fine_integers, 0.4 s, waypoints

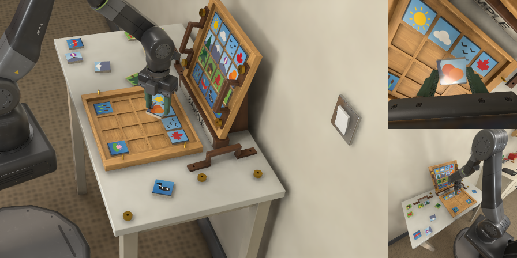R 495 -133 903, 2 -3 -100, 50 -87 4, 53. Base. Camera -175 -1270 2019, 43 60 -67, 85 -52 8
49474,-13320,90341,30010,7965,101,5312,0,0,0

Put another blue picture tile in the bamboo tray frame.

46746,-19693,88415,25855,16928,-112,4312,-1,-8,0
